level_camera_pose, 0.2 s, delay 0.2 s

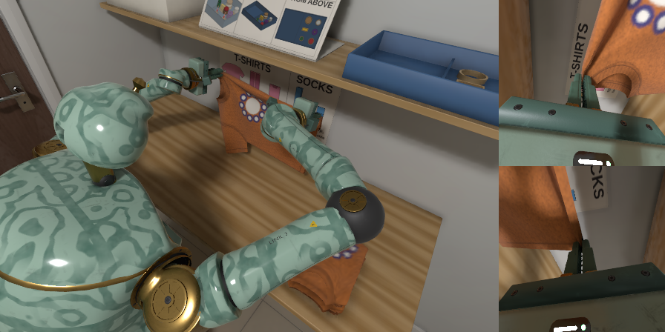R 217 425 689, 63 33 70, 21 -94 26, 4. L -92 410 940, 64 15 75, -11 99 -11, 4. Base. Camera 732, 3 67 74, 100 -4 0
R554606422563533570521406526004 L477602485564515575489599489004 B500500500

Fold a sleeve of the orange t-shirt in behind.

R555603423564530571519405524005 L477598485565509575494600494006
